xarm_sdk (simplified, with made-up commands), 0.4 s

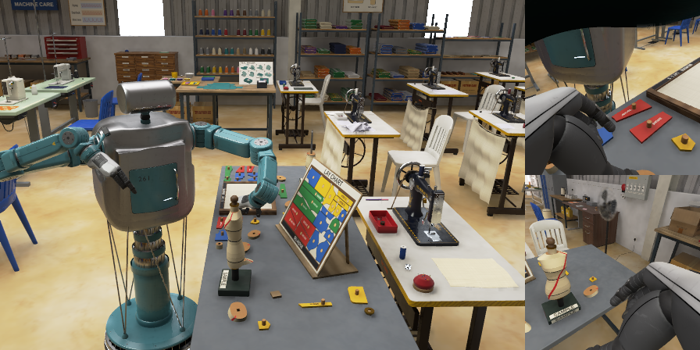R 488 -198 335, 1 58 -82, 100 0 1, 41, tips 15 8 125, 15 85 126, 6 43 74. L 426 276 110, -37 43 -82, 77 64 -2, 37, tips 15 -11 124, 15 -83 125, 7 -43 74. Base. Camera 1861 -579 854, -80 51 -33, 53 84 1
right.set_servo_cartesian([488.4, -198.3, 335.3, 179.3, -35.3, 90.2])
right.set_gripper_position(361)
right.move_thumb(15.3, 8.3, 124.7)
right.move_index(15.0, 84.8, 125.8)
right.move_middle(6.4, 43.5, 74.4)
left.set_servo_cartesian([425.8, 276.1, 109.7, -178.7, -34.6, 128.8])
left.set_gripper_position(330)
left.move_thumb(15.1, -10.8, 124.2)
left.move_index(15.2, -82.9, 125.5)
left.move_middle(6.5, -43.2, 73.9)
base.move(0.0, 0.0, 0.0)

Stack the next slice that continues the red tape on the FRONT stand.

right.set_servo_cartesian([488.5, -198.3, 335.4, 179.3, -35.4, 90.2])
right.move_thumb(15.3, 8.5, 124.7)
right.move_index(14.9, 84.6, 125.8)
right.move_middle(6.4, 44.0, 74.1)
left.set_servo_cartesian([432.9, 278.3, 58.4, -178.8, -35.0, 120.6])
left.set_gripper_position(328)
left.move_thumb(14.7, -10.8, 124.2)
left.move_index(15.2, -83.0, 125.5)
left.move_middle(6.5, -43.2, 74.0)
